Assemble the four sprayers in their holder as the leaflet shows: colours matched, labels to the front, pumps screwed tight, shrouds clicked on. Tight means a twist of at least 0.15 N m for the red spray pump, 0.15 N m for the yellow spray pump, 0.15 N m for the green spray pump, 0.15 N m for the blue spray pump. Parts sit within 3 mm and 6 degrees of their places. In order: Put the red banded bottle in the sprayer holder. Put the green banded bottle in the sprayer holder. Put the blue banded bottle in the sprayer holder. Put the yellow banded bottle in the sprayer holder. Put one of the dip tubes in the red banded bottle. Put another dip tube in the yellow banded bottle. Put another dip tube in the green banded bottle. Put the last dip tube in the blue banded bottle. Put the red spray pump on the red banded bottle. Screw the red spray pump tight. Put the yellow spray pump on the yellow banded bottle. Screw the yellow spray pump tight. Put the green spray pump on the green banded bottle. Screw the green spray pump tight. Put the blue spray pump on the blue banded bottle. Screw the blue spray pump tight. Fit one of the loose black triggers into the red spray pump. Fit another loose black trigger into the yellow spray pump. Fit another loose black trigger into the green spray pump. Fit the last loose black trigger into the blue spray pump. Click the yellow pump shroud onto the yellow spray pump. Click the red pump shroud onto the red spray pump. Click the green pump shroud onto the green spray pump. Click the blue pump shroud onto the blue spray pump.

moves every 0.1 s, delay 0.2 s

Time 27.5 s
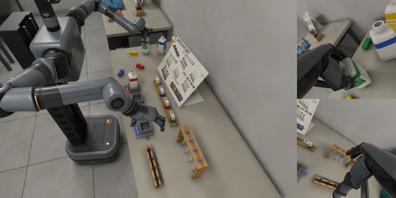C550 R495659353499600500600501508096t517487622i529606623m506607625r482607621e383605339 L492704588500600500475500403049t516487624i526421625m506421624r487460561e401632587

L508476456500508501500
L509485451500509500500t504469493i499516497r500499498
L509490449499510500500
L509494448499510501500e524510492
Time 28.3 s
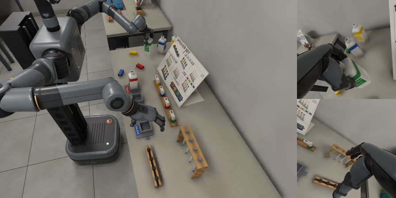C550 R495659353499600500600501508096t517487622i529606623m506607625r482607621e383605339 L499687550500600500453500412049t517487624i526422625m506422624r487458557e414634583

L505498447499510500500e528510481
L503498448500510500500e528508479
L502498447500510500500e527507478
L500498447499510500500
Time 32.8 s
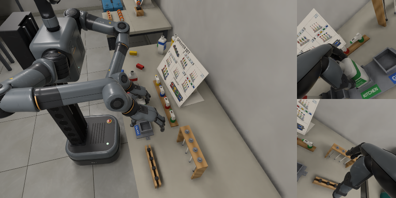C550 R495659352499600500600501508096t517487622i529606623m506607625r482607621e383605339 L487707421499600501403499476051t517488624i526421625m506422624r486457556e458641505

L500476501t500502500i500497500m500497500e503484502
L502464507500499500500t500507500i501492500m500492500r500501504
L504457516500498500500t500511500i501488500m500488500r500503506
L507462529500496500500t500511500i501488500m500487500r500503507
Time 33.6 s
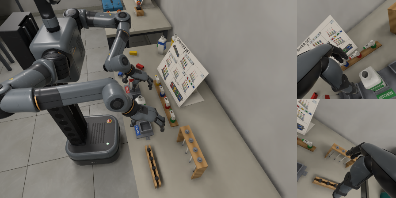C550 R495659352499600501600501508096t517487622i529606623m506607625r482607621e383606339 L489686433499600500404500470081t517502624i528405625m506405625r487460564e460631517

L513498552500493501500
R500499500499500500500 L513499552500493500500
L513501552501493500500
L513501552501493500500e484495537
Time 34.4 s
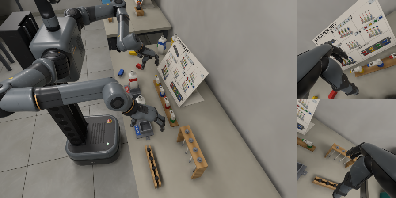C550 R495659353499600500600501508096t517487622i529606623m506607625r482607621e383605339 L501682480500600500413500451082t517503624i528405625m506404625r487460566e449627554

L513500552500493500500
L513501552500492500500
L513501552500492500500e479493519
L513500552500493500500
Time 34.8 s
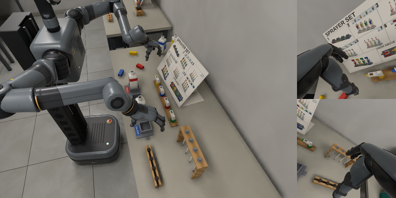C550 R495659353499600500600501508096t517487622i529606623m506607625r482607621e383606339 L507683503499600500419500442082t517503624i528405625m506404625r487460566e438625567

L513500552500493500500
L512501552501493500500
L512501553501493500500
L513500553500493499500
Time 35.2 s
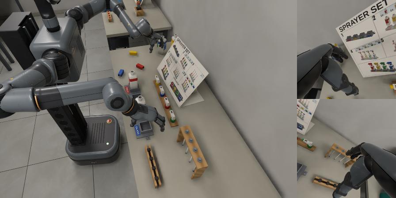C550 R495659353499600500600501508096t517487622i529606623m506607625r482607621e383606339 L513683527499600500426499433082t517503624i528405625m506404625r487460566e429623574

L513500552500493499500e488495507
L513500552500493500500
L512500552500493500500
L512501552501493500500
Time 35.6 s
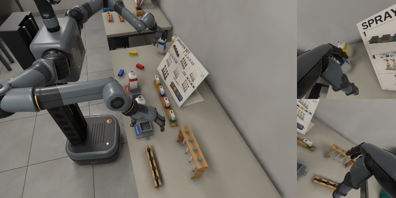C550 R495659353499600500600501508096t517487622i529606623m506607625r482607621e383606339 L518683550499600500433499425082t517503624i528405625m506404625r487460566e423622578

L513501552501493499500
L513503551500493499500
L511506546500493499500e506502497
L507513531
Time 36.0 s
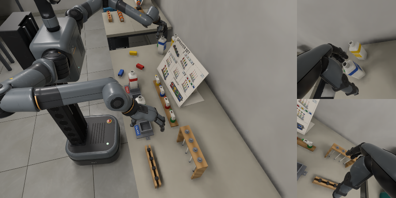C550 R495659353499600500600501508096t517487622i529606623m506607625r482607621e383605339 L524683574499600500442499419082t517503624i528405625m506404625r487460566e422623579

L504517516501498500500
L501512505501499500500
L500504500
hold
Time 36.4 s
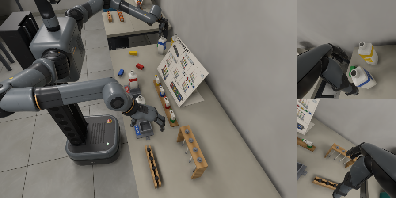C550 R495659353499600500600501508096t517487622i529606623m506607625r482607621e383605339 L527689588499600499448499415082t517503624i528405625m506404625r487460566e424625578

hold
L500506500t500496500i500505500m500505500
L501513500
L501521499500500499500t500496500i500505500m500505500
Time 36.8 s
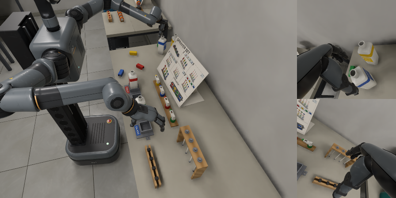C550 R495659353499600500600501508096t517487622i529606623m506607625r482607621e383605339 L527690588499600500448500415082t517503624i528405625m506404625r487460566e424626578

L501527499t500496500i500505500m500505500
L500530500t500496500i500505500m500505500
L500528500t500496500i500505500m500505500
L500523499t500496500i500505500m500505500
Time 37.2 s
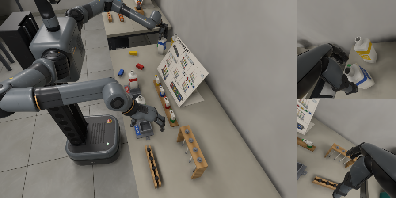C550 R495659353499600500600501508096t517487622i529606623m506607625r482607621e383605339 L528698588500600500448500415072t517498624i527411625m506410625r487460566e425630577

L500515500t500496500i500505500m500505500
L500507500t500496500i500505500m500505500
Lt500496500i500505500m500505500
Lt500496500i500505500m500505500
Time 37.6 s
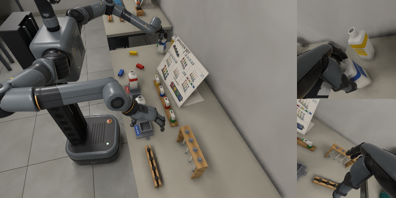C550 R495659353499600500600501508096t517487622i529606623m506607625r482607621e383605339 L528709588500600500448500415061t517494624i527417625m506416625r487460566e427634576

Lt500496500i500505500m500505500
Lt500501500i500500499m500505500
Lt500494500i500502500m500502500
Lt501482498i499508499m500507498r500499498
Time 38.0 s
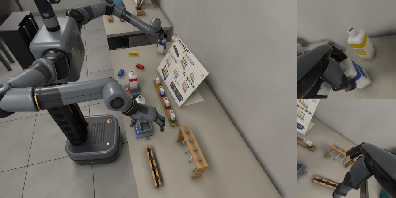C550 R495659353499600500600501508096t517487622i529606623m506607625r482607621e383605339 L528709588500600500448500415052t517491624i526422625m506422625r487460566e427635576

Lt502470495i499514498m500511496r500500497
Lt502469494i499515498m500514496
Lt502468494i499517497m500516496r500500497
L500498500r500500497
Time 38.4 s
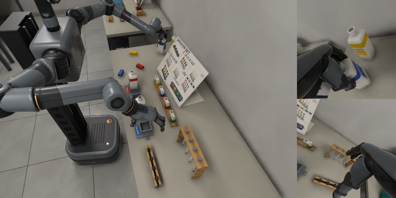C550 R495659353499600500600501508096t517487622i529606623m506607625r482607621e383605339 L528709588500600500448500415050t517488624i526422625m506422624r487460564e427635576

L499489499500501500500i499517497
L498479495500502500500t503468493r500500497
L495471483500505500500e490481506
L491468471500510500500
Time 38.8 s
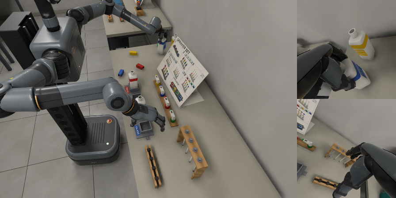C550 R495659353499600500600501508096t517487622i529606623m506607625r482607621e383605339 L528706588500600500447500415049t516488624i526423625m506423625r487460561e426634576

L487471462500513500500t504468493r500499498
L485476456499515501500
L485481454499516501500
L485483453500516501500r500499498
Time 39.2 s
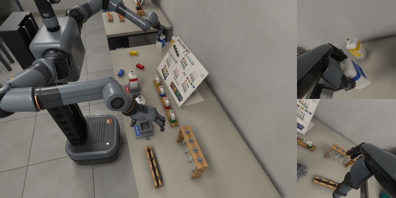C550 R495659352499600500600501508096t517487622i529606623m506607625r482607621e383605339 L523693574501600500434501425049t516488624i526423625m506423625r487459559e421626580

L485484452500516500500
L485484451499516500500e495489501
L484484452499517501500
L484484452500517501500
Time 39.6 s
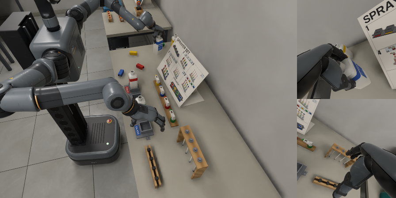C550 R495659353499600500600501508096t517487622i529606623m506607625r482607621e383605339 L517686553501600501418501443049t517488624i526423625m506423625r487458556e416622582

L484485452500516501500
L485484452499516500500
L485485452499516500500
L485485453500516501500
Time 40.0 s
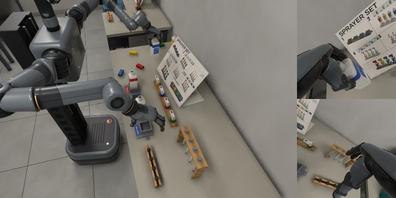C550 R495659353499600500600501508096t517487622i529606623m506607625r482607621e383605339 L510679532501600501406501465049t517488624i526423625m506423625r486458556e416619582

L485484452500517501500e511494494
L484484452500517500500e512494493
L484484453500516500500e514496492
L485484453499516501500e517496489
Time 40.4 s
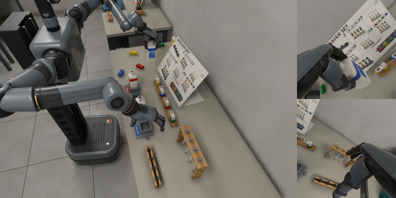C550 R495659353499600500600501508096t517487622i529606623m506607625r482607621e383605339 L503672510500600501400501490049t517488624i526423625m506423625r487458556e419617580

R500500500 L485485452499516501500e520496486
L484486452500516500500e521497485
L484488451500516500500e522497484
L484491451499517500500e522498482
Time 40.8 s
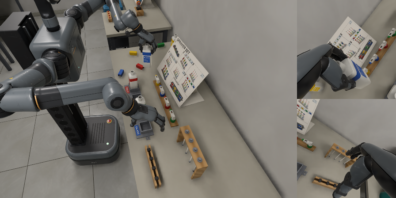C550 R495659353499600500600501508096t517487622i529606623m506607625r482607621e383605339 L496665489500600501401500515049t517488624i526423625m506423625r487458556e427616575

L484496451499517500500e523501480
L484503452500517500500e525504475
L485513454500516500500e524508475
L487524459499514500500
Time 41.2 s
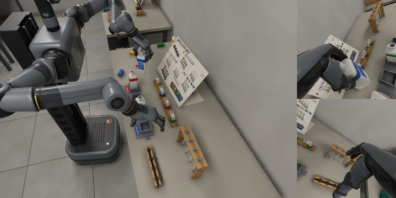C550 R495659353499600500600501508096t517487622i529606623m506607625r482607621e383605339 L489662467500600501408500540049t517488624i526423625m506423625r487458556e437615566

L490535470499510500500
L494541482499506500500
L497537492
L498528498499501500500
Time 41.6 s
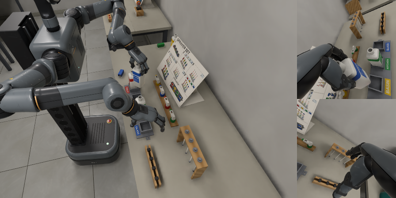C550 R495659352499600500600501508096t517487622i529606623m506607625r482607621e383605339 L484674451500600501417500556049t517488624i526423625m506423625r487458556e447621556

L499515501
L500505501
hold
hold
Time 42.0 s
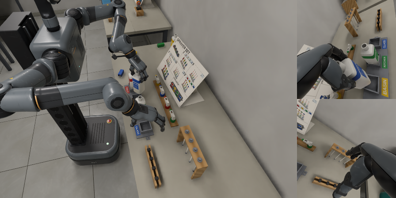C550 R495659353499600500600501508096t517487622i529606623m506607625r482607621e383605339 L483685450500600500418500558049t517488624i526423625m506423625r487458556e448629554

B501500500
B509500500
B524500500
B539500499
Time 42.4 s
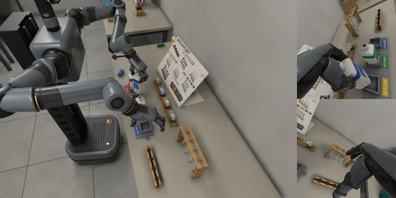C550 R496659353499600500600501508096t517487622i529606623m506607625r482607621e383605339 L483685450500600500418500558049t517488624i526423625m506423625r487458556e448629555

B548500499
B550500500
B545500500
B534500499
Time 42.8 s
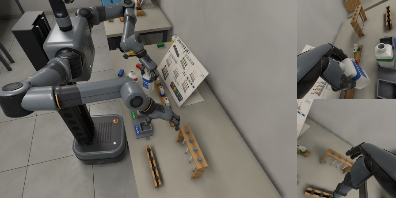C550 R514659354499600500600501508096t517487622i529606623m506607625r482607621e398605340 L502685451500600500418500558049t517488624i526423625m506423625r487458556e464629556

B518500499
hold
hold
hold
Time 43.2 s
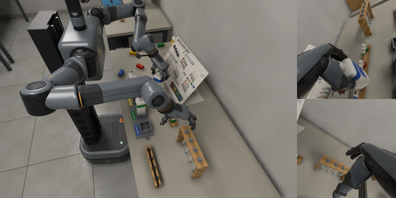C550 R527659355498600500600502508096t517487622i529606623m506607625r482607621e413605341 L515685452500600500418500558049t517488624i526423625m506423625r486458556e479629557

hold
hold
hold
hold
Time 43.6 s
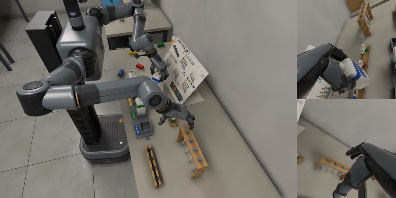C550 R525659355499600500600501508096t517487622i529606623m506607625r482607621e413605341 L513685452500600500419500558049t517488624i526423625m506423625r487458556e479629557

L499498499
L501495492500502500500
L503493483500505500500
L506495471500509500500
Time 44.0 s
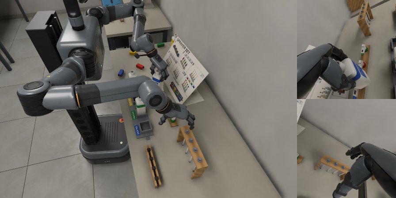C550 R525659355499600500600501508096t517487622i529606623m506607625r482607621e413605341 L513684452500600500419500558049t517488624i526423625m506423625r487458556e479629557

L507498460500511500500
L506502454500513500500e516499462
L505504452500514499500
L499506452500515499500
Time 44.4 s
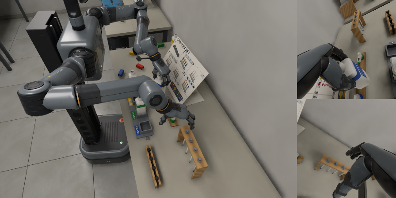C550 R525659355499600500600501508096t517487622i529606623m506607625r482607621e413605341 L516683437500600500428500569049t517488624i526423625m506423625r486458556e484629547

L492507453499515500500
L483506455499515499500
L475506459499515499500e503502467
L469506463499515500500e501502471
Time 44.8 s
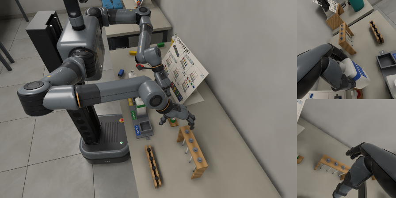C550 R525659355499600500600501508096t517487622i529606623m506607625r482607621e413605341 L514686416500600501445499584049t517488624i526423625m506423625r486458556e489630529

L466506466500514500500e499502473
Re500501500 L466509469500513500500e498504472
L469512473499512500500
L480516483499507500500
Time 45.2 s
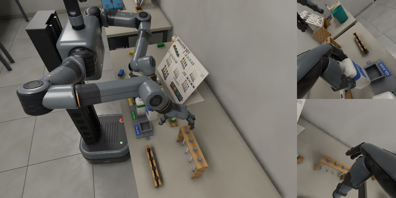C550 R525658355499600500600501508096t517487622i529606623m506607625r482607621e413604341 L500688399500600501466499594049t517488624i526423625m506423625r487458556e490630514

L491516492499503499500t505468493i499517496r500499500
L497511498500501500500
hold
L500500501
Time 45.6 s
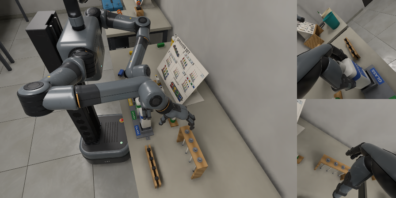C550 R525659355499600500600501508096t517487622i529606623m506607625r482607621e413605341 L493695393501600501475500597049t518488624i526423625m506423625r486457556e489634506

hold
L500500500t502468494
L501500500500501500500
L501501500500502500500
L501502500
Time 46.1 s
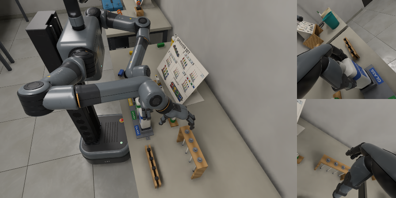C550 R525659355499600500600501508096t517487622i529606623m506607625r482607621e413605341 L493696393501600501475500597049t519488624i526423624m506423625r486457556e489635506

L501502500500501500500
L500504500
L500506500
L500509500t501467493
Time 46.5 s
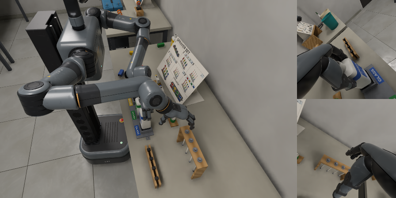C550 R525659355499600500600501508096t517487622i529606623m506607625r482607621e413605341 L493697393501600501477500597049t518489624i526423624m506423625r486457556e489635506

L500511500
L499514500
L500517501
L502522502
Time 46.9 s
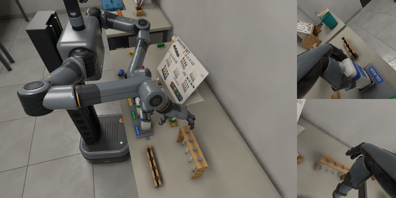C550 R525659355499600500600501508096t517487622i529606623m506607625r482607621e413605341 L493701392501600500477500597049t517488624i526423624m506423625r486457556e488637506

L501515500
L500507501
hold
hold
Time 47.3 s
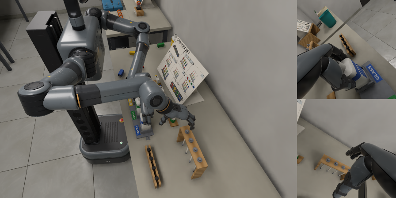C550 R526659355499600500600501508096t517487622i529606623m506607625r482607621e413605341 L494708392500600501477500597049t517489624i526423624m506423625r486457556e487641505

hold
Lt502475496i499513498m500511497
L500500500t501492499i500504499m500504499
L500499500t500501500i500499500m500499500
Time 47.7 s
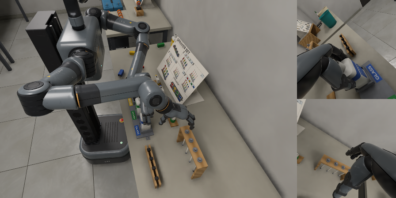C550 R525659355499600500600501508096t517487622i529606623m506607625r482607621e413605341 L493708393501600500477500597049t517489624i526423624m506423625r486457556e487642505

L500497500t500501500i500499500m500499500
L500488500t500501500i500498500m500498500e502489501
L500477501t500501500i500498500m500498500
L501465502t500504500i501494500m500493500r500501502
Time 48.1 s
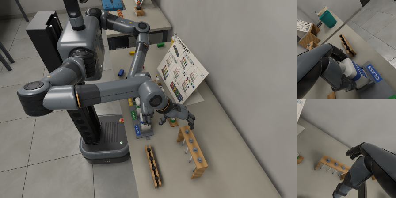C550 R525659355499600500600501508096t517487622i529606623m506607625r482607621e413605341 L493707393501600501477500597053t517491624i526422624m506422625r486457556e487641505

L505456504t500509500i501490501m500489500r500501505
L513456510t500512500i501485501m500485500r500501505
L521462517t500508500r500501505
L529476525r500501505
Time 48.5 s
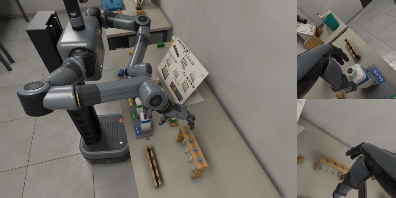C550 R525659355499600500600501508096t517487622i529606623m506607625r482607621e413606341 L495690394501600500477500597067t517497624i527413625m506413625r487458559e489633507

L532489533r500501504e501491529
L525496542r500501503e500495538
L515498547r500501502e497498544
L506498550e493497547
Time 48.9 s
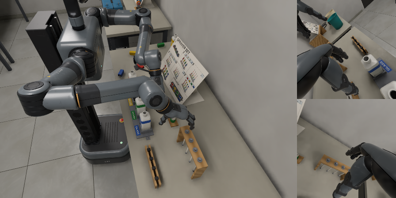C550 R525659355499600500600501508096t517487622i529606623m506607625r482607621e413605341 L508681407501600500477500597082t516503624i528405625m506404625r487459565e490627518

Re500502500 L500498551r500500501e490496547
L496498551e486498547
L494498551e482494546
L492499551
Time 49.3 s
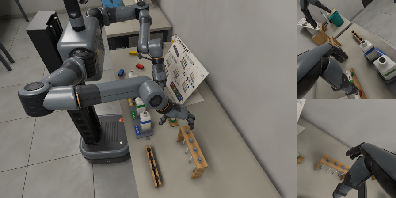C550 R525658355499600500600501508096t517487622i529606623m506607625r482607621e413606341 L510680429501600500477500597082t516503624i528405625m506404625r487460567e487626538

L492499550500501501500
L492501549
L492506545
L494512530
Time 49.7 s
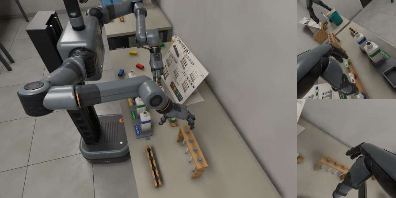C550 R525659355499600500600501508096t517487622i529606623m506607625r482607621e413606341 L507680451501600499478501598082t516503624i528405625m506404625r487460567e477624559

L497516514
L500512504
hold
hold
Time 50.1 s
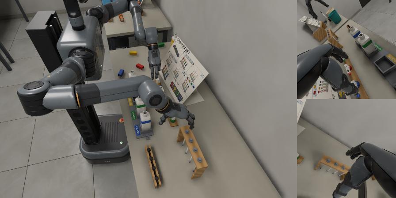C550 R525659355499600500600501508096t517487622i529606623m506607625r482607621e413606341 L504685463501600500478501598082t516503624i528405625m506404625r487460567e468625570

hold
B501500500
B509500500
B524500500
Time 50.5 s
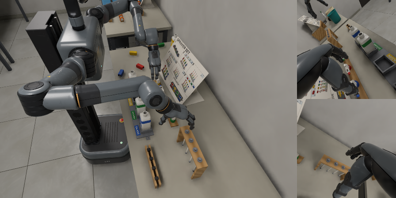C550 R525659355499600500600501508096t517487622i529606623m506607625r482607621e413606341 L505685463501600500478500598082t516503624i528405625m506404625r487460567e468625570

B539500500
B548500500
B549500500
B545500500
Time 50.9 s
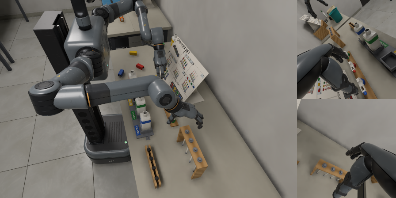C550 R537658356499600500600501508096t517487622i529606623m506607625r482607621e422606342 L516685463501600500478500598082t517503624i528405625m506404625r487460567e478625570

L496498500 B534500500
B518500500
hold
hold
